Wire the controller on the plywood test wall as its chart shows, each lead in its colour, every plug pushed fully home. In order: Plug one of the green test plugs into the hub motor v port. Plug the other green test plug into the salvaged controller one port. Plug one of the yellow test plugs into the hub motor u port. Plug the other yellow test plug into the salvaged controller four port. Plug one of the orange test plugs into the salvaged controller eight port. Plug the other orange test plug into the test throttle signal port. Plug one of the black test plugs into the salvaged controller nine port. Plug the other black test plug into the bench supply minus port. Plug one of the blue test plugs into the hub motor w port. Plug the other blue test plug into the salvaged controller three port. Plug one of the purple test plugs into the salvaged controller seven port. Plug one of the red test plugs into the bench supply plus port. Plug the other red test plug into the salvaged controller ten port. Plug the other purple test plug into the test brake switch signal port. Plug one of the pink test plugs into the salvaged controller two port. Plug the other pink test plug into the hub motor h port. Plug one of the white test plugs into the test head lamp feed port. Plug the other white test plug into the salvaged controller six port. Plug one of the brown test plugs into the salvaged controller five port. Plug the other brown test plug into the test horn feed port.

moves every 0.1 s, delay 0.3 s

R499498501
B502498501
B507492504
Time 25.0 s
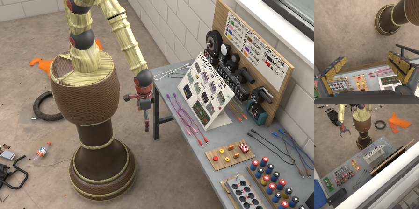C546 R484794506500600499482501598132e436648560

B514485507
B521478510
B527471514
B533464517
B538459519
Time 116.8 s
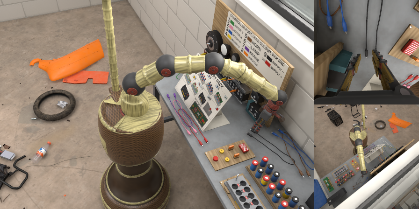C546 R650856547488599511432500427040e565739550

R499506500500501499500
hold
R498501500500500500481
hold
hold
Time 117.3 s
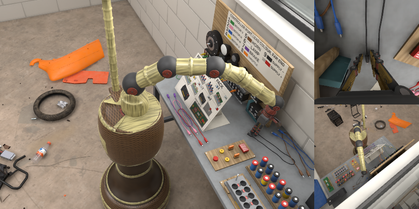C546 R650865547489599511429500430026e567744550

hold
hold
hold
hold
hold
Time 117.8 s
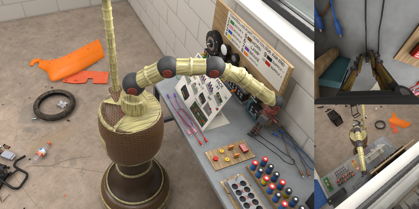C546 R650865547488599511429499430022e567744550

hold
hold
hold
hold
R499494501
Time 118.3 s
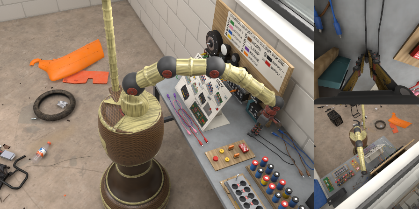C546 R650865547488599511429499430013e567744549

R499486501
R496470500500503500500
R493458498500508500500
R488450498500514500500
R482450501500521501500
R479457514499527502500
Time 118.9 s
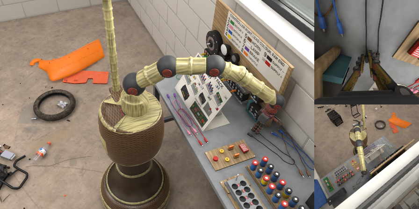C546 R650861547489599511428500431013e566740550

R477466529499531503500
R477478542499533504500
R477485548500533503500
R478491549500531503500
R479491549501531502500
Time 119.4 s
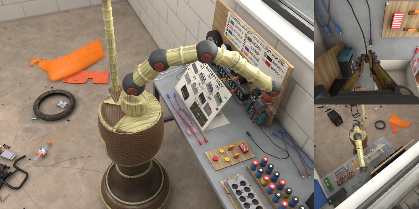C546 R641838552494599514406499465013e553720552

R479491550501531502500
R478492550501530502500
R478491550501530501500
R479492550501531501500
R481492549502532502500
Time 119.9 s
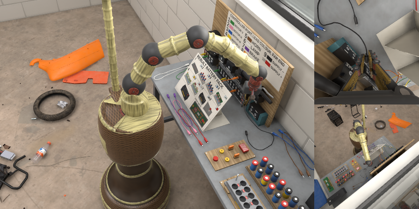C546 R630833580500599517404495528013e540707565

R484493546502533502500
R492495537502534501500
R500500527502533501500
R504518517502526501500
R504537510501516500500
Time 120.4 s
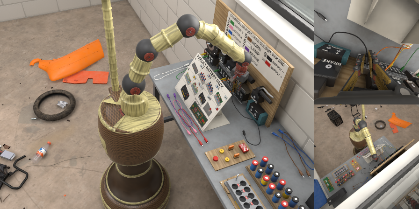C546 R621830603507598517430492571013e532701574

R502544505501508500500
R500539503
R499528501
R499518500
R499508500
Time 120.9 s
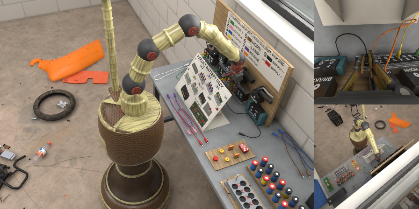C546 R623845613512598515464490593013e538709581

hold
hold
hold
hold
hold
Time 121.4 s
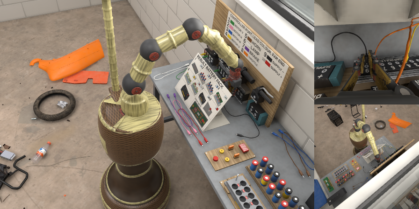C546 R622852614513598516464490593013e540712582

R500498498
hold
R499498498
hold
hold
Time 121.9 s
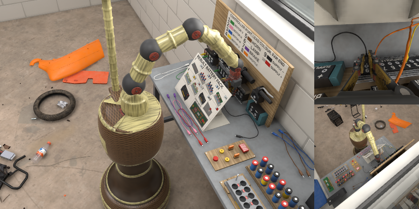C546 R623852614513598516464490593013e540712582

hold
hold
hold
hold
hold
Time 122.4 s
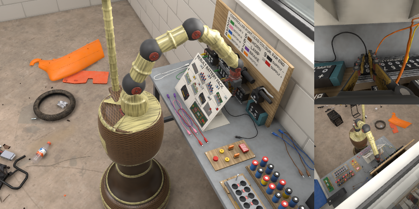C546 R623852614513598516464490593013e540712582

hold
hold
R504499501
R507500503
R508500503
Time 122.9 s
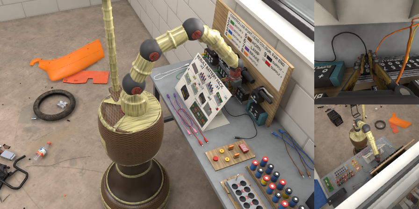C546 R623852614513598516464490593013e540712582

R506500502
R507498502500500499500
R510498504
R513497505
R514496505
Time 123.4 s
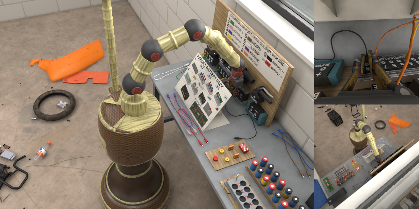C546 R625852615512598516464490593013e542714582

R512496504
hold
R505497502
R501498500
R500498500
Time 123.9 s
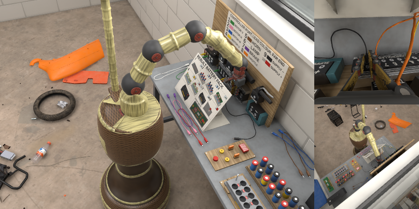C546 R628852616510598515463490593013e545716584

hold
hold
R499498499500500500500
hold
hold
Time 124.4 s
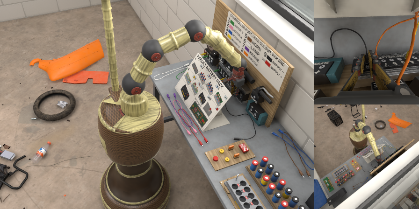C546 R627852616512598515464490593013e544715583

hold
R499498499500500500510
hold
hold
hold
hold
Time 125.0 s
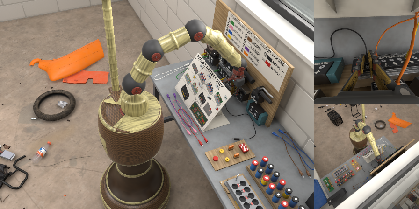C546 R627852616512598515463490593013e544715583

hold
hold
hold
R496493498501500499500
R492485496
R487474492
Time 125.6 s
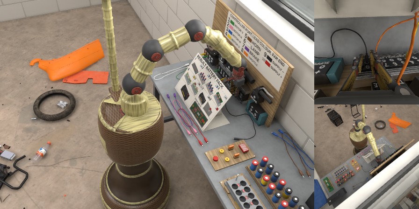C546 R627852615512598515464490593023e543715583

R484466489
R484457489
R489454487500500501495
R499468474
R509487459
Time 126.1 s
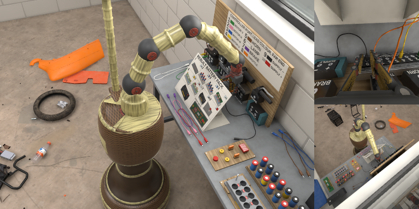C546 R622841612513598516463490593023e537707580

R514500448
R517503445
R515503445
R515503445
R515503446499501499500
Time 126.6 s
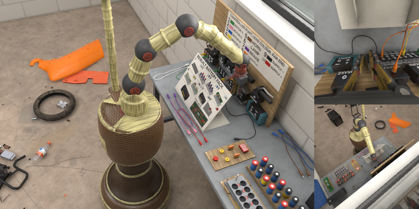C546 R624831594512598516463489592018e532701572

R515503446499504499500
R515503448499513500500
R513502451498523501500
R510501461497531501500
R507499472497535502500
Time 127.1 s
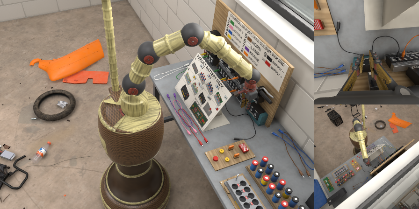C546 R632834565513598516467489594018e537704559

R504499482498537502500
R502499487498537502500
R501499491498537502500
R501498492498537502500
R501497492499537502500
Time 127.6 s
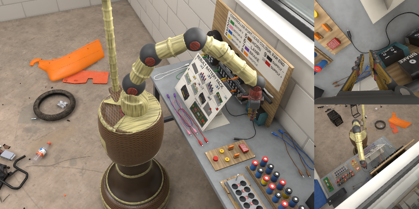C546 R637835548515599504532492594018e540707553

R501497492500537502500
R501498492500537502500
R501499492500537502500
R501498492501537502500
R501499492501537502500
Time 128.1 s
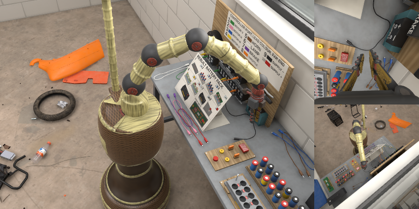C546 R638835544511599495580494560018e542708554

R502499492501537501500
R501501492502536501500
R500503493502536501500
R500505493502536501500
R500508495501536500500
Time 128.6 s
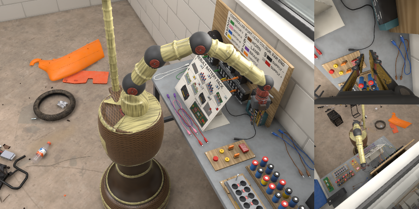C546 R639835539503600493600496496018e547712553

R500511495501535500500
R499515496502535499500
R499518496502534499500
R499521498502533499500
R499523500501530499500
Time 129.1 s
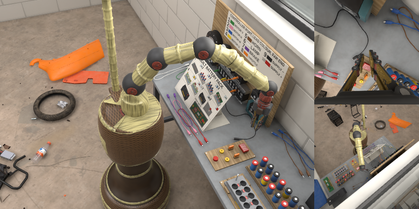C546 R640840536498600496577499437018e551717550

R499519500500523499500
R498512500500515499500
R499504500500507499500
hold
hold
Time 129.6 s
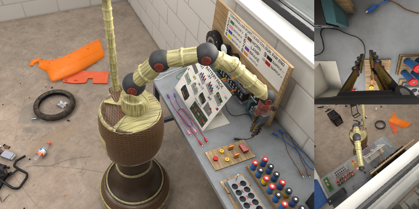C546 R640852535499600499536500407018e555723548

hold
hold
R498498501
R498497502
R498497502
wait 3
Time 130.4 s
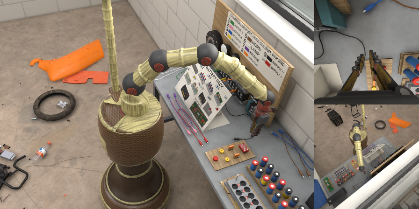C546 R640853535499600500533500405018e555724548

R498506501500498500497
R497514503501496499500
R496524504501494499500
R496528504500493499500
R496526503500495500500
R499517502
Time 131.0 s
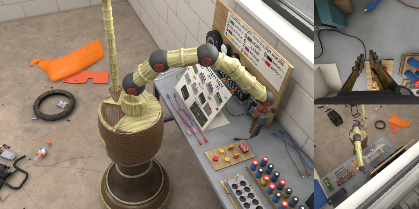C546 R640856535499600500535500406018e556725548

R499507500
hold
R498501501500500500486
hold
hold
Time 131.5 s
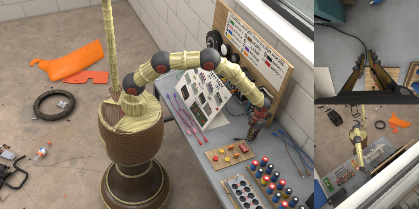C546 R639866536500600500541500409014e559731548

R498502501
hold
hold
hold
hold
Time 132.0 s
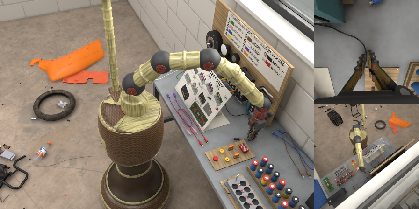C546 R640866536500600500541500409004e559731548

hold
R497500501
hold
hold
R497500502500496500500
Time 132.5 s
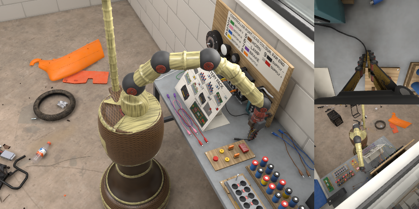C546 R640866536500600500541500409003e559731548

R497499502500490500500
R497498502500482501500
R498496502500475501500
R498495502500471500500
R499494502500470499500
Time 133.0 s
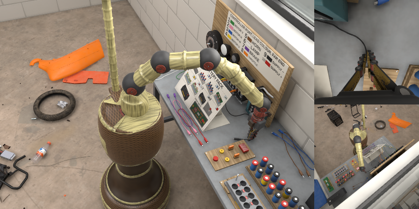C546 R639866536500600500550500413003e559731548

R499493502501471499500
R499494503501471500500
R499496502500470500500
R499497502500470500500
R498496502500470500500
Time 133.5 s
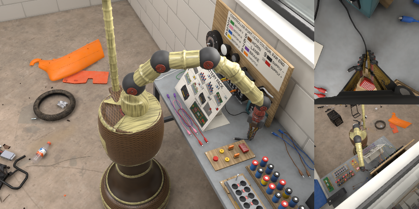C546 R639865537500600500586500450003e558730548

R498496502500470500500
R499497502500470500500
R499498502501471500500
R499498502501471500500
R498498502500470499500
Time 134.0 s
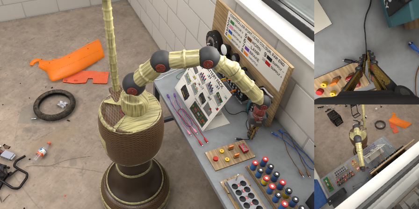C546 R639864538500600500600500502003e558729549

R498497502500470499500
R499497502500470500500
R499497502500470500500
R499498502500470500500
R499498502500471500500
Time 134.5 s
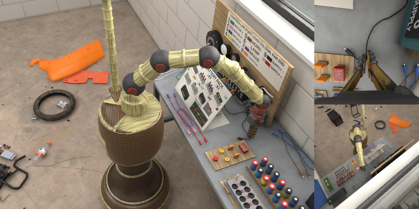C546 R639864539500600500581500558003e558729549

R499498502501471500500
R499498502501470500500
R498498502500470499500
R498497502500470499500
R498497502500470500500
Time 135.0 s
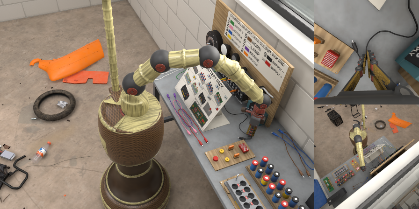C546 R639864540500600500545500590003e558729550

R499497502500470500500
R499498502500471500500
R499498502500471500500
R499498502500470500500
R499498503501470500500
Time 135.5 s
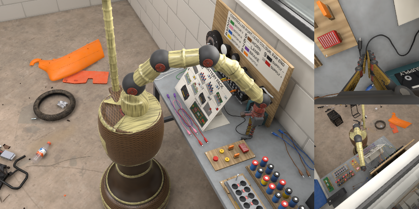C546 R639863541500600500491500600003e557728550

R499497503501470499500
R499497502500470499500
R498498502500470500500
R498498502500471500500
R499498502500471500500
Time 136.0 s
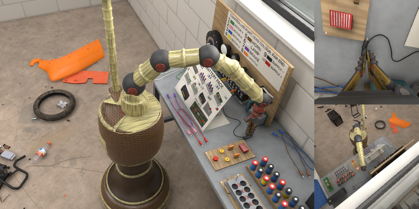C546 R639863542500600500441500581003e557728551

R499497502500470500500
R498498502500470500500
R499498502501470499500
R499498502501470499500
R499498502500471500500
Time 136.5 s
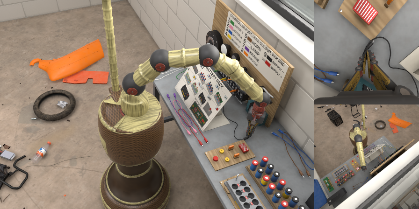C546 R639863543500600500406500533003e557728551

R498498503500471500500
R498498503500471500500
R499498502500473499500
R499499501500474500500
R498499502500475500500
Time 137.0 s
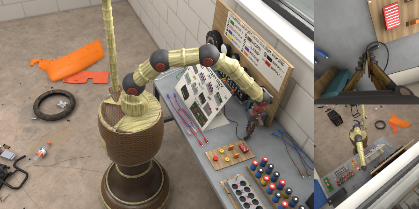C546 R639863544500600500401500486003e557728552

R498500502500477500500
R499500502500479499500
R499500501501480500500
R499500501501480500500
R499500501500481500500
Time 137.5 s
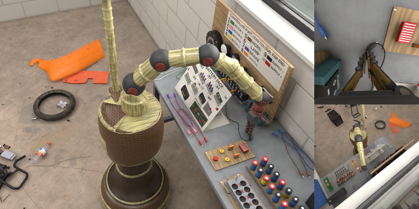C546 R639863544500600500417500444003e557728552

R498501502500482499500
R498501502500482500500
R498502501500482500500
R499502501500482500500
R498503500500483500500
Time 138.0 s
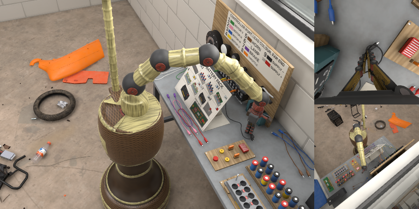C546 R639864545500600500442500419003e558729552

R498503500501486500500
R498503501501489501500
R498503501501494501500
hold
R497501500500500500500
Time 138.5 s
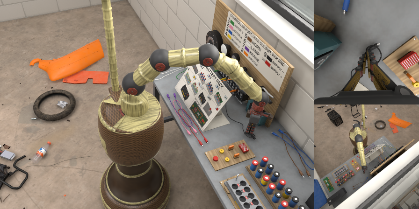C546 R639864545501600500468500405003e558729553

hold
hold
hold
R499498500500500500500
hold
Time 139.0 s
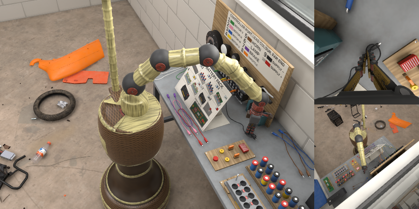C546 R639865545501600500472500404003e558729553

hold
hold
hold
R499498500500500500500
hold
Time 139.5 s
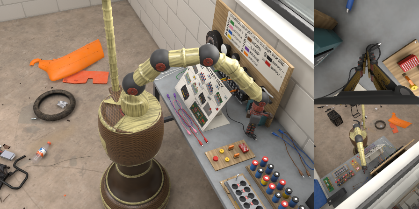C546 R639865545501600500473500404003e558729553

hold
hold
R498498501500500500517
hold
hold
R499499500
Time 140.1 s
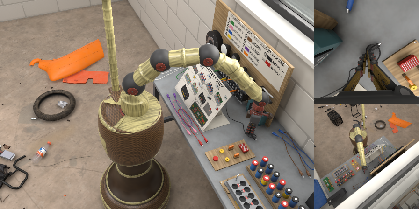C546 R639865545501600500473500404003e558729553

hold
hold
hold
hold
hold
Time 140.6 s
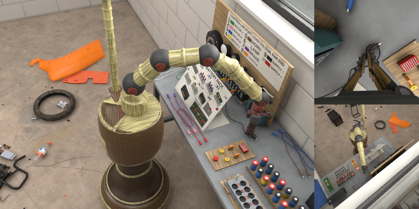C546 R639865546501600500473500404010e558729553

hold
hold
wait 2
R498494501500501501500
R497488500
R498479500500501500500
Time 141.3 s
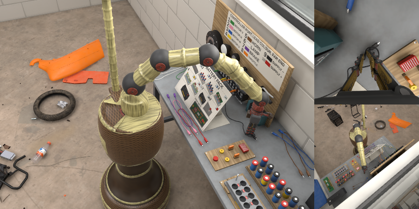C546 R639865545501600500473500404019e558729553

R498473500500503500500
R499474500500512500500
R499480500500522501500
R500488500501531502500
R500493500501535502520
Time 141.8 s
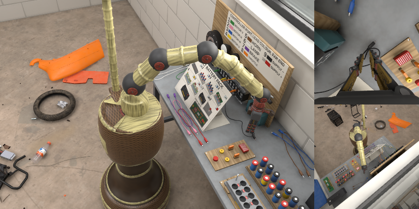C546 R639855545500600500465500406020e555723553

R500496499501536501500
R499496499501536501500
R499495499501537501500
R499495500501537501500
R500496500501536501500
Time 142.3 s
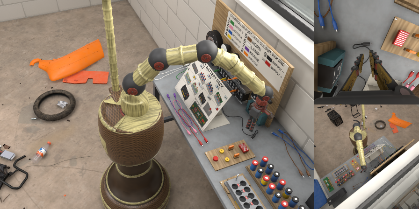C546 R639852545499600502421500438020e554723552

R500496499501536500500
R500496499501537500500
R499496498501537500500
R499497498501536500500
R500497499501536499500
